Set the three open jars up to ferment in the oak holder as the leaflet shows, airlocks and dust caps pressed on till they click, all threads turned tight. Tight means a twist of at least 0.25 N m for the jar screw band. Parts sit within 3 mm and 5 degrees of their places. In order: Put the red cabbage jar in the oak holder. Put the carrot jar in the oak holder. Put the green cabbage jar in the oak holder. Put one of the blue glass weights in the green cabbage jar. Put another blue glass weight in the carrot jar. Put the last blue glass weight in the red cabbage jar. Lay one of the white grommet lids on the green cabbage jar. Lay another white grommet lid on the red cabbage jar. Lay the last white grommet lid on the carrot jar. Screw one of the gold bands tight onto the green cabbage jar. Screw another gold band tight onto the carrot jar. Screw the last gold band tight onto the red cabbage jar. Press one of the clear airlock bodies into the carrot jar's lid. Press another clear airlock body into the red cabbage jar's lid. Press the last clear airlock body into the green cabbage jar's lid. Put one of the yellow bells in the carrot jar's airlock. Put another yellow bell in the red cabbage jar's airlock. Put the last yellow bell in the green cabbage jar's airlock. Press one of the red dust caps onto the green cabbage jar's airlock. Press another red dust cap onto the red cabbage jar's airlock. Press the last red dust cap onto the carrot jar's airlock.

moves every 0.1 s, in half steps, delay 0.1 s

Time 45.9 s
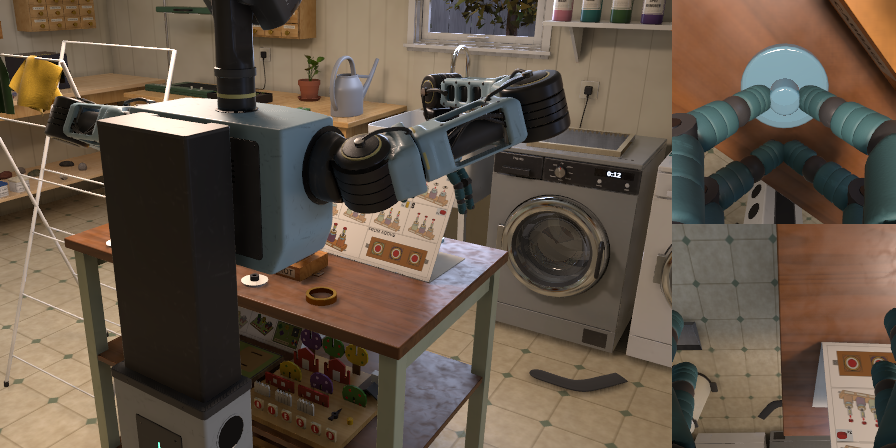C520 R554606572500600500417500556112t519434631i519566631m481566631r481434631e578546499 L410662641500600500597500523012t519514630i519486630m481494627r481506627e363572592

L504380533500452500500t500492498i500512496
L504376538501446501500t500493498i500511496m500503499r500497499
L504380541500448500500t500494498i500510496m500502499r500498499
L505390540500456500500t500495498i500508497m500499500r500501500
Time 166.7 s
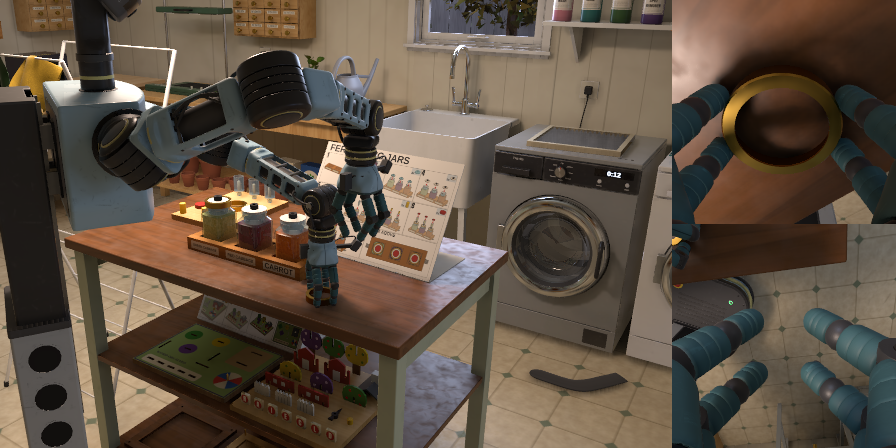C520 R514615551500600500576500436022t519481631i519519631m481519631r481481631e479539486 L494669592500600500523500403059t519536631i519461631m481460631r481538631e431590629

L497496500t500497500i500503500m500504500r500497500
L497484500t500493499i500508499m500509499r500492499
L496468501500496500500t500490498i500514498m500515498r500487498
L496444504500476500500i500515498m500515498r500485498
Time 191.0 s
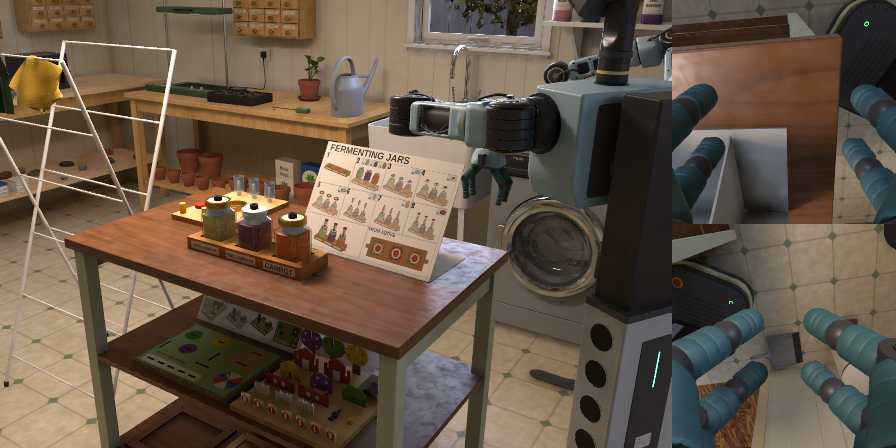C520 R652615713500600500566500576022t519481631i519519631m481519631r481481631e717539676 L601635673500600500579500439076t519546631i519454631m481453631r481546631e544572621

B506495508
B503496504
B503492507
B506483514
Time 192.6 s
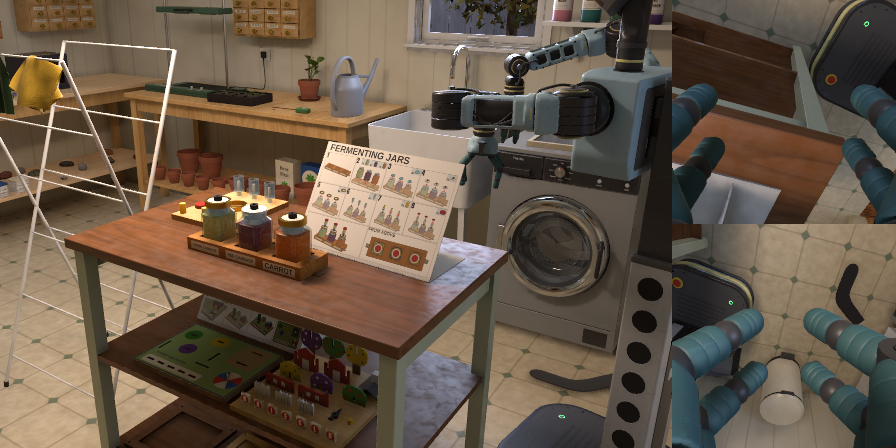C520 R636616766500600500532500595022t519481631i519519631m481519631r481481631e710539754 L604635709500600500596500473076t519546631i519454631m481453631r481546631e569572639

B520453540
B517460535
B513467528
B510475521
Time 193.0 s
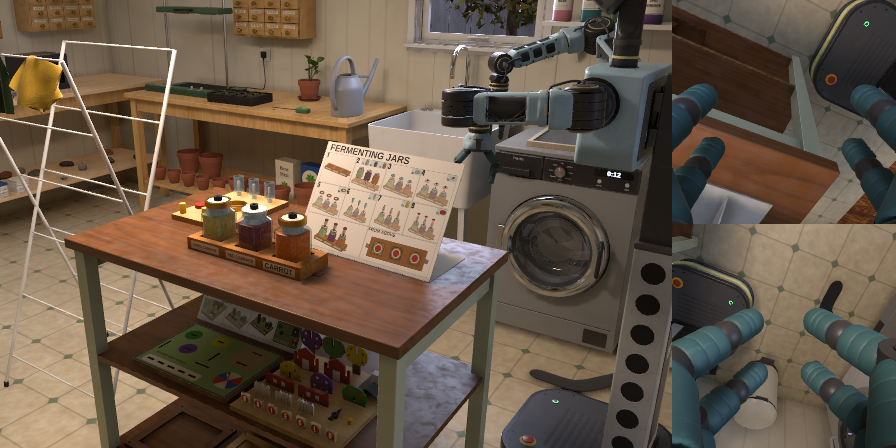C520 R628616779500600500521500598022t519481631i519519631m481519631r481481631e702538777 L603635719500600500599500484076t519546631i519454631m481453631r481546631e577572646

B506484513
B503493506
B507493501
B517484500
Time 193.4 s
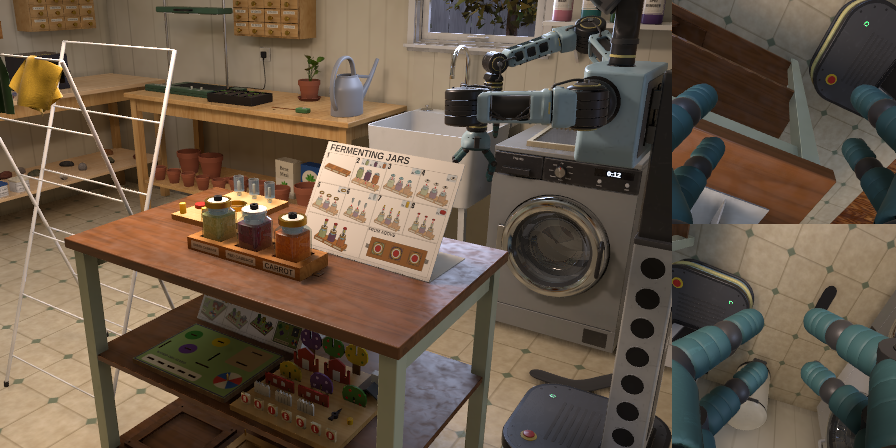C520 R625615783500600500518500598022t519481631i519519631m481519631r481481631e699538786 L602635723500600500599500488076t519546631i519454631m481453631r481546631e579572649

B528473500
B535466500
B538463500
B536465501
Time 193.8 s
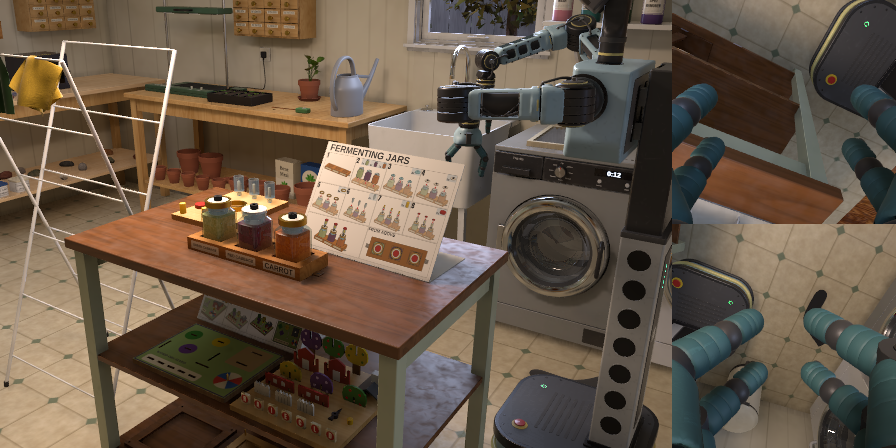C520 R621616800500600500518500598022t519481631i519519631m481519631r481481631e695539800 L598635739500600500599500488076t519546631i519454631m481453631r481546631e576573663

B529472501
B517483500
B507494500
B503499501
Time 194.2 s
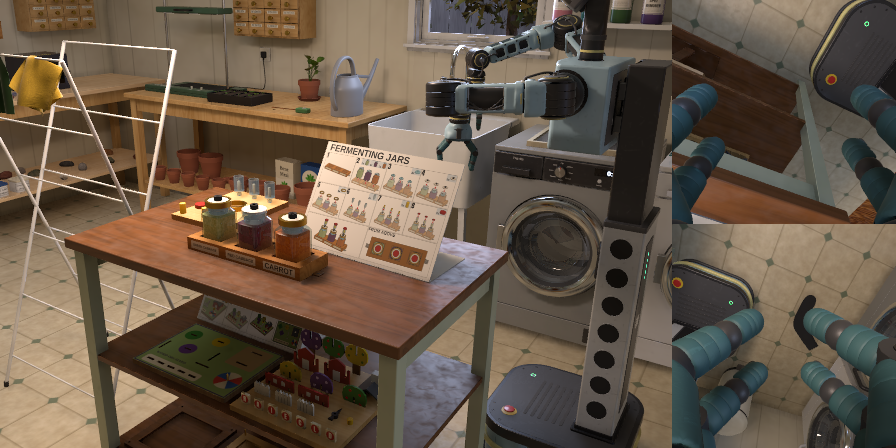C520 R618616815500600499518501598022t519481631i519519631m481519631r481481631e692538816 L595635754500600500599500488076t519546631i519454631m481453631r481546631e572572679

B506499503
B511496506
B517494508
B521493509
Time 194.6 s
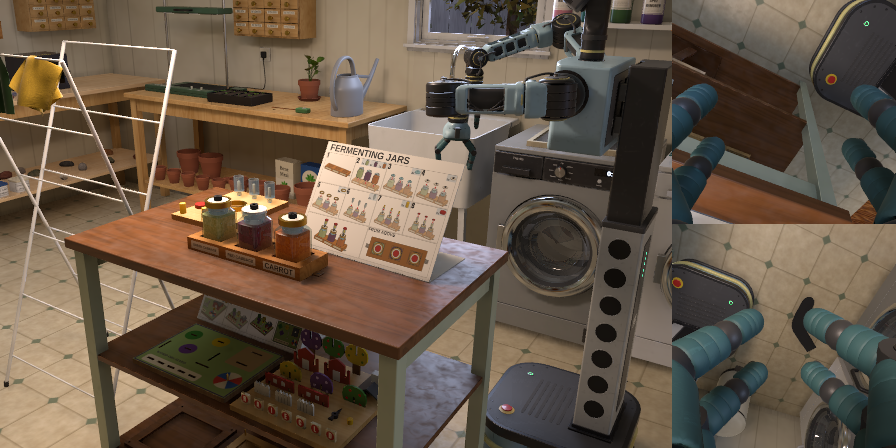C520 R615615815500600500516500599022t519481631i519519631m481519631r481481631e689539819 L592635754500600501599500489076t519546631i519454631m481453631r481546631e571572681

B525492510
B529491512
B533490515
B536488516
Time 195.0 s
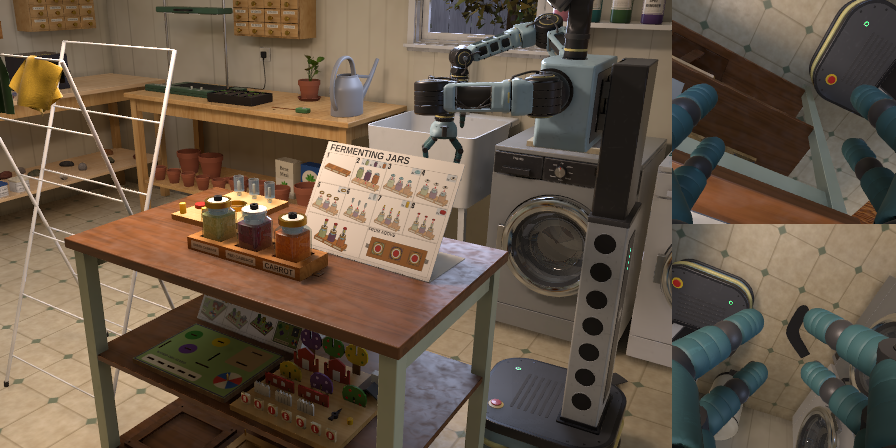C520 R603615822500600500513500599022t519481631i519519631m481519631r481481631e678539827 L583635761500600500600500492076t519546631i519454631m481453631r481546631e564572686

B540487518
B544486519
B546485520
B549485521
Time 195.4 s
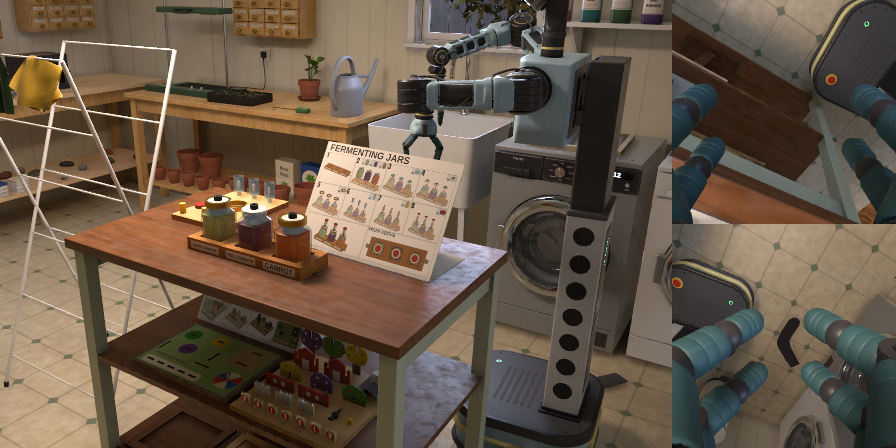C520 R584615832500600500508500600022t519481631i519519631m481519631r481481631e660539840 L567635769500600500600500498076t519546631i519454631m481453631r481546631e554572693

B551484523
B554483524
B555483524
B557482524
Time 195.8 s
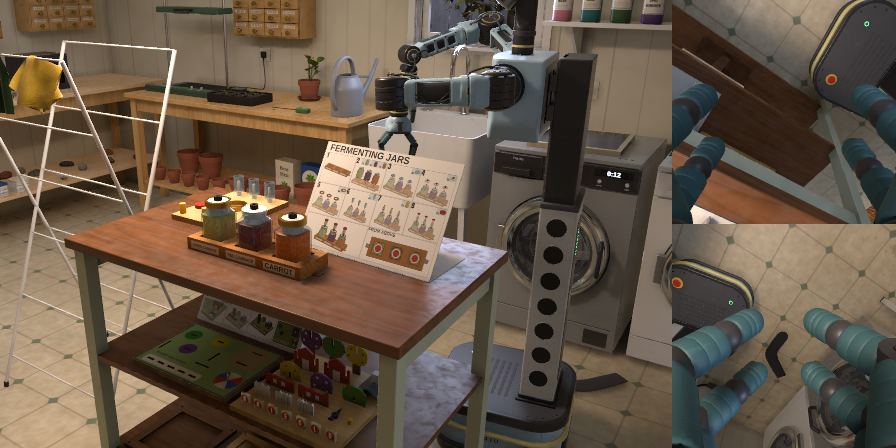C520 R560615842500600500501500600022t519481631i519519631m481519631r481481631e636539856 L548635779500600500600500505076t519546631i519454631m481453631r481546631e539572702

B558482525
B559482526
B560482526
B560481527
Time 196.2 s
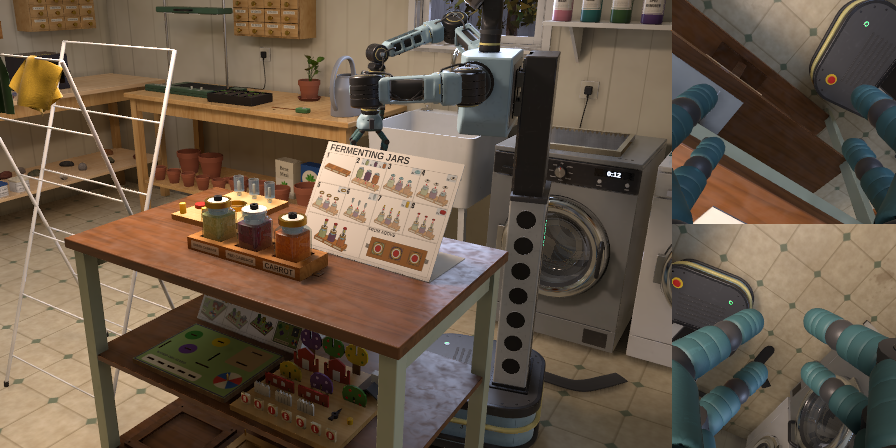C520 R533615853500600500493500600022t519481631i519519631m481519631r481481631e607539871 L525635788500600500599500512076t519546631i519454631m481453631r481546631e522572711

B560481527
B559481526
B558482525
B557482525
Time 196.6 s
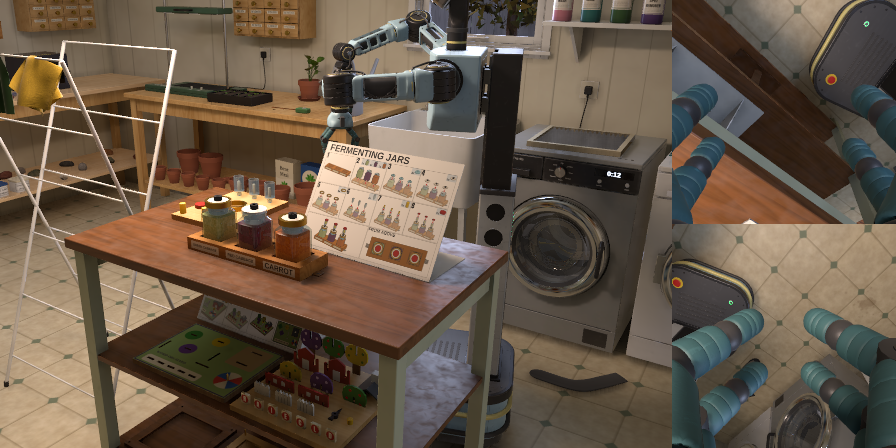C520 R503615861500600500486500599022t519481631i519519631m481519631r481481631e576539885 L501635796500600500598500520076t519546631i519454631m481453631r481546631e504572718

B556483524
B554483524
B552484523
B549484522
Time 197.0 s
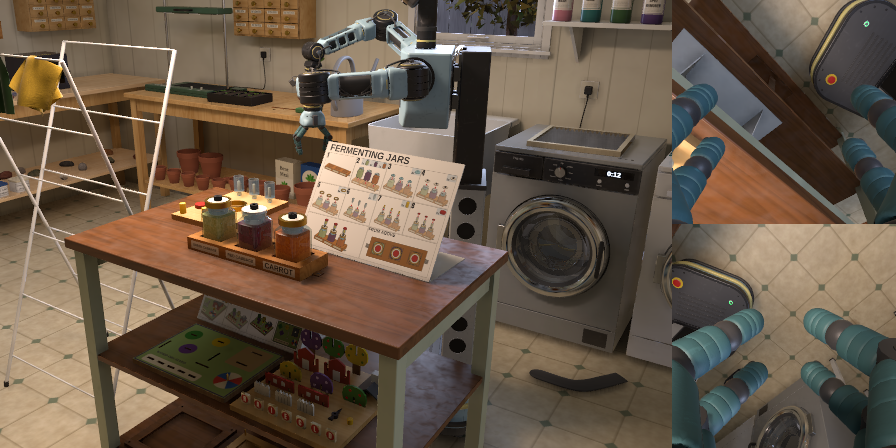C520 R476615866500600500478500598022t519481631i519519631m481519631r481481631e547539896 L478635801500600500596500527076t519546631i519454631m481453631r481546631e487572724

B547485520
B544486519
B541487517
B537488516
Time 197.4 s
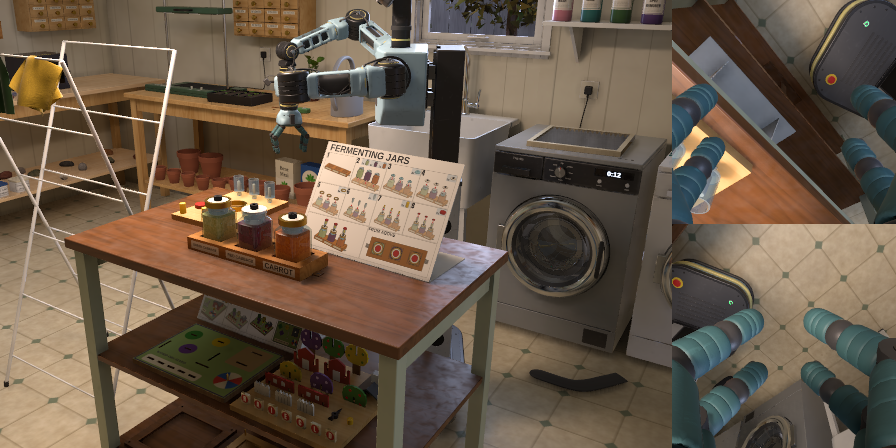C520 R453615869500600500473500596022t519481631i519519631m481519631r481481631e521539903 L459635805500600500595500532076t519546631i519454631m481453631r481546631e472572728

B533490515
B529491513
B525492511
B521493509
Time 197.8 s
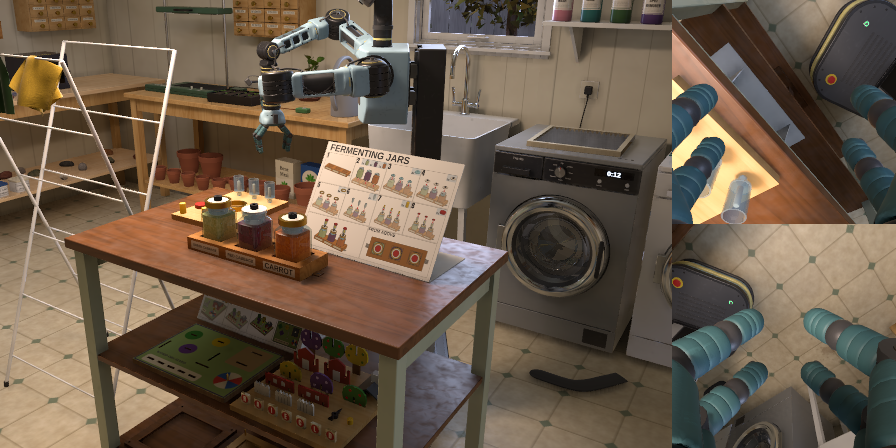C520 R437615870500600500469500595022t519481631i519519631m481519631r481481631e502539908 L445635806500600500593500536076t519546631i519454631m481453631r481546631e461572730

B517494508
B513495506
B508497504
B504499501
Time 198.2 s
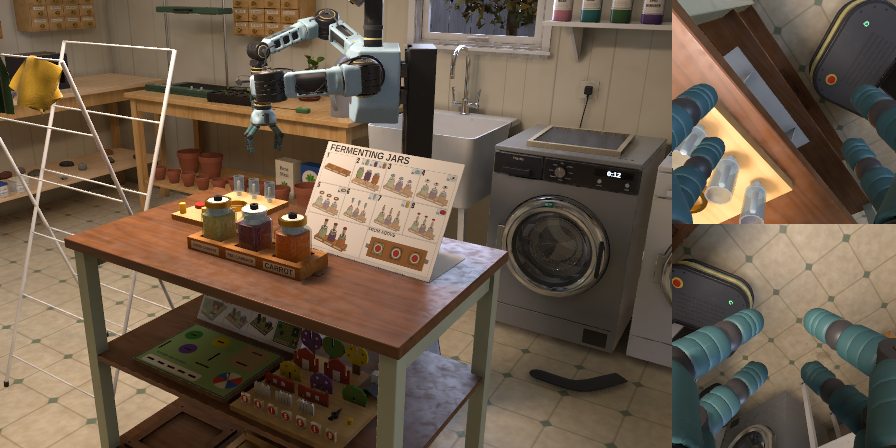C520 R429615871500600500467500594022t519481631i519519631m481519631r481481631e492539910 L438635807500600500592500538076t519546631i519454631m481453631r481546631e455572732

hold
hold
hold
hold
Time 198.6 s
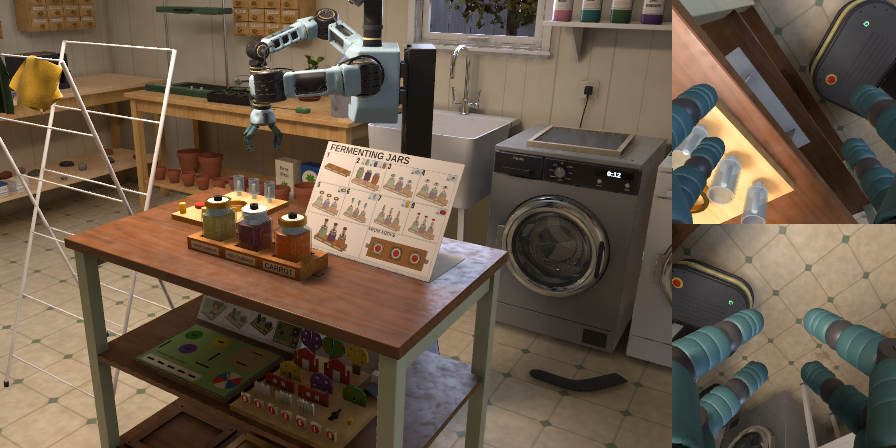C520 R428615871500600500467500594022t519481631i519519631m481519631r481481631e491539910 L438635806500600500592500538076t519546631i519454631m481453631r481546631e454572732

L497500486t500502500i500498500m500499500r500502500
L493500467500496500500
L486502435500482500500
L480504408500466500500m500499500
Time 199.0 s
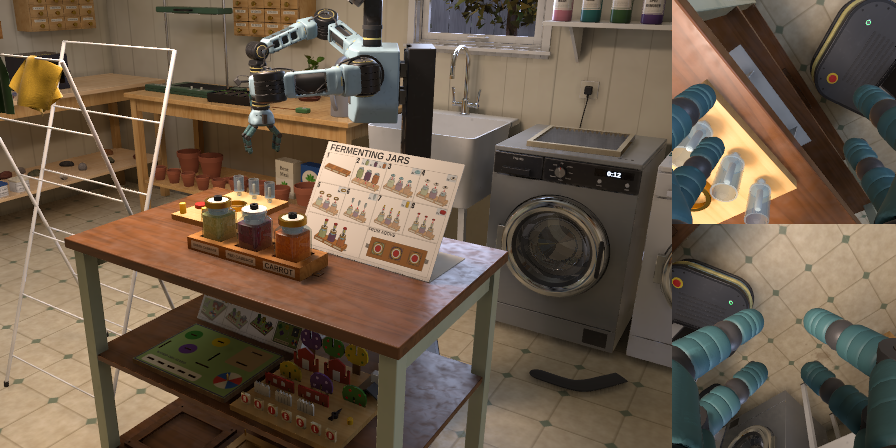C520 R428615871500600500467500594022t519481631i519519631m481519631r481481631e491539910 L437635804500600500592500540079t519547631i519453631m481453631r481548631e455572730

L474506385500450500500
L470508375500436500500
L470510372499426499500
L468514374499420499500
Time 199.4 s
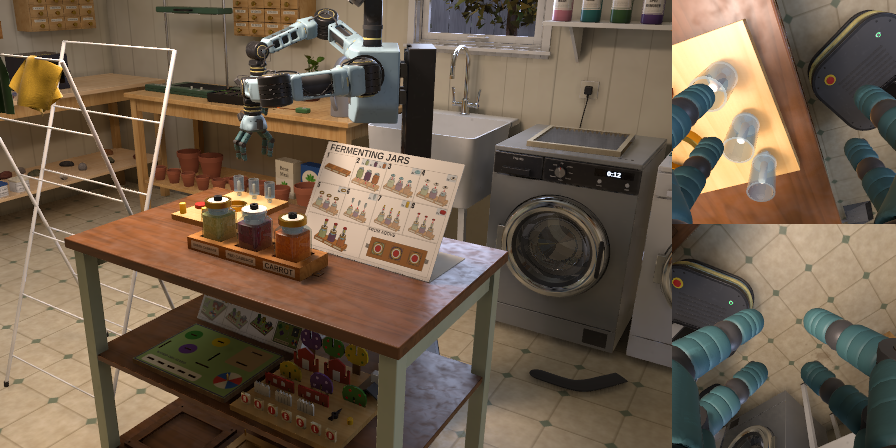C520 R428615871500600500467500594022t519481631i519519631m481519631r481481631e491539910 L432636784499600501575500567079t519548631i519452631m481452631r481548631e460573715

L470516375499418499500
L470520375499418499500
L470524375499424499500
L471530380497432500500
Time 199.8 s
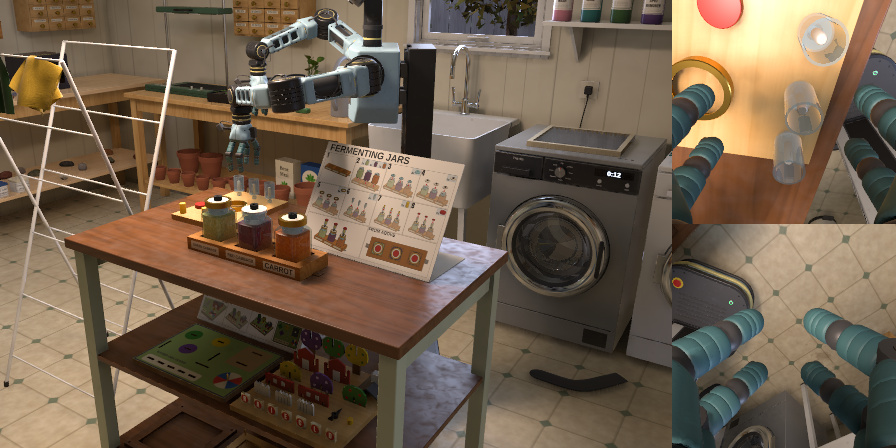C520 R428615871500600500467500594022t519481631i519519631m481519631r481481631e491539910 L426640761500600501533499594079t519548631i519452631m481452631r481548631e468573700

L474538394499446501500
L479544414499462501500
L488542445499478501500
L496534470
